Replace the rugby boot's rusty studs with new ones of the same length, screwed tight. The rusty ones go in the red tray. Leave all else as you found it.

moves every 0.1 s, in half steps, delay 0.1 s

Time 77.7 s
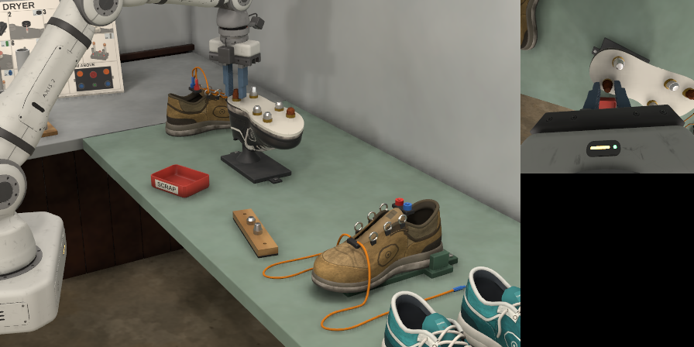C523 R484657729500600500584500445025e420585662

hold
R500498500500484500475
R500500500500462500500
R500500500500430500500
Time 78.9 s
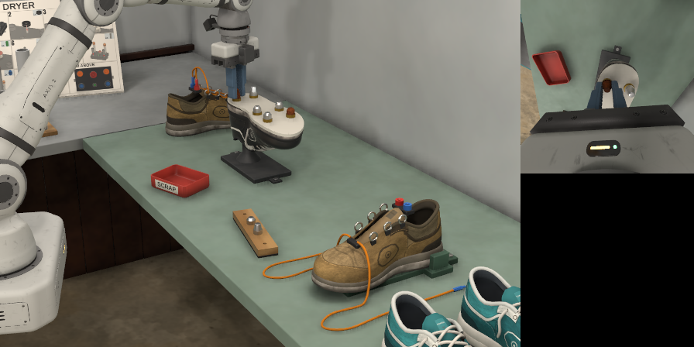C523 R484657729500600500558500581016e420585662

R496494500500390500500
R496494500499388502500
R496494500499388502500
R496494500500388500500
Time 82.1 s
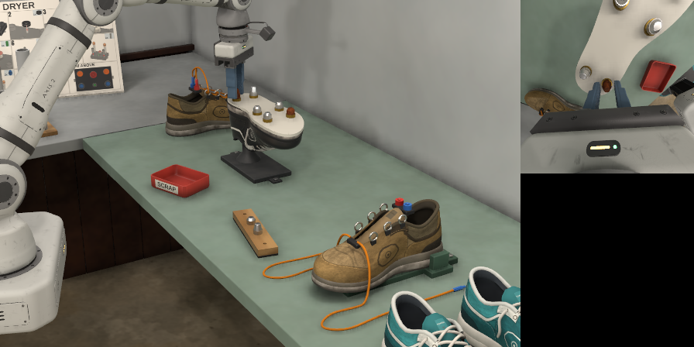C523 R484656729500600500452500412025e420585662

R500500500500610500500
R500500500500610500500
R500500500500612500500
R498498499500612500500
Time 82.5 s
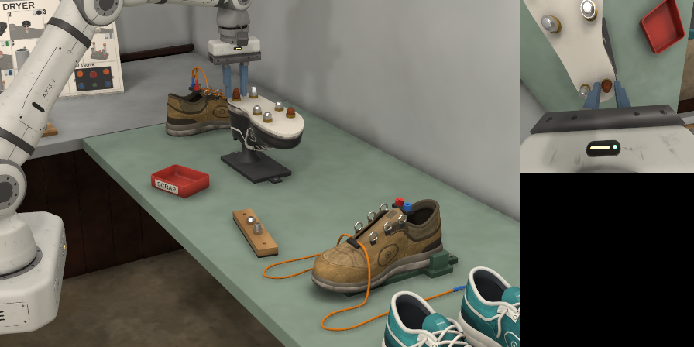C523 R484656729500600500401500487025e420585662

R498498499502612501500
R500500500502612501500
R500500500500610500500
R500500500500610500500
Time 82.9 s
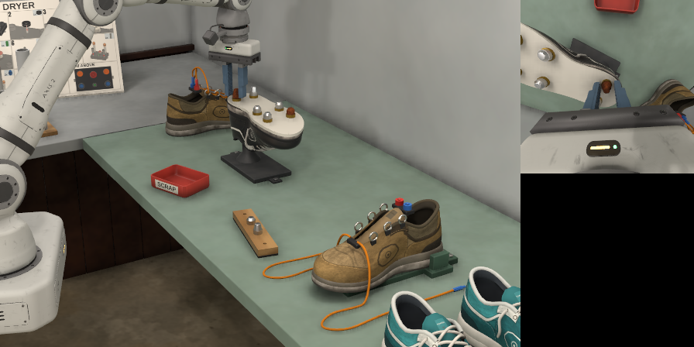C523 R484656729500600500424500565025e420585662

R500498500500612500500
R500498500500612500500
R500500500500610500500
R498500499500610500500
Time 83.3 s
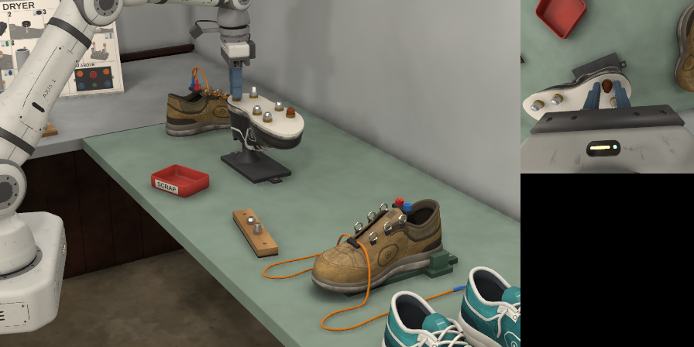C523 R484656729500600500498500600025e420585662

R500500500500612500500
R500500500500612500500
R500500500500612500500
R498498499501612498500
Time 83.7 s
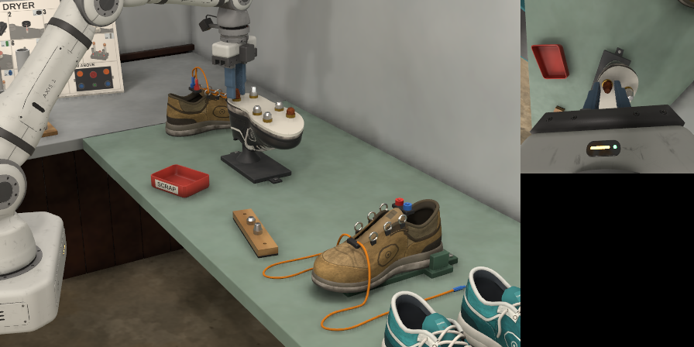C523 R484656729500600500572501569025e420585663

R500498500501610498500
R500498500500610500500
R500500500502610501500
R500500500500602500500
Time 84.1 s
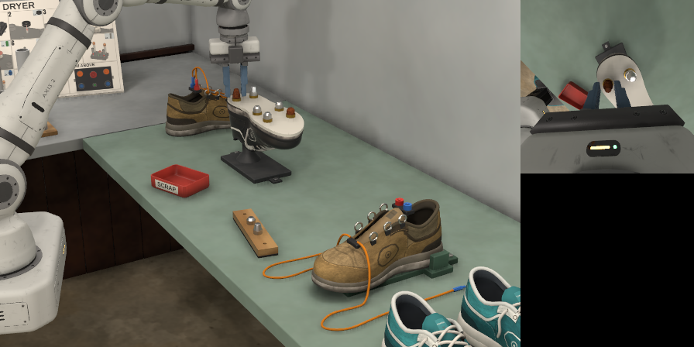C523 R484656729500600500600500503025e420585662

R500498500500586500500
R500500500500550500500
hold
R498500499500502500500
